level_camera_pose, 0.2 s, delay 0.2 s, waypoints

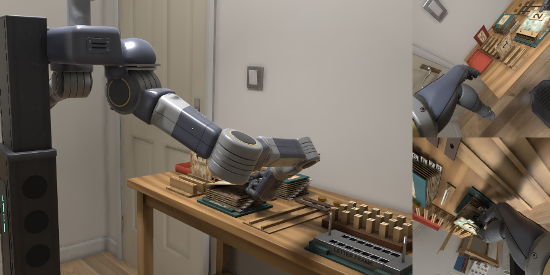R 134 362 1297, -63 5 77, 1 100 -5, 0, tips 16 41 123, 24 53 125, 9 54 125, -9 34 65, -21 40 52. L -266 184 1585, -10 99 -7, -92 -12 -37, 96, tips 15 12 123, 21 -106 124, 4 -106 125, -13 -107 122, -28 -104 102. Base. Camera 443, 0 18 98, 100 -2 0
R534590574437505577501600495000t500500500i500500500m500500500r500500500l500500500 L434546646490599493408488463096t500500500i500500500m500500500r500500500l500500500 B500500500

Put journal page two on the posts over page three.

R533589575437512577506599489000t503526487i496487494m496486492l501499501 L433546647490599493408488463096 B499500500
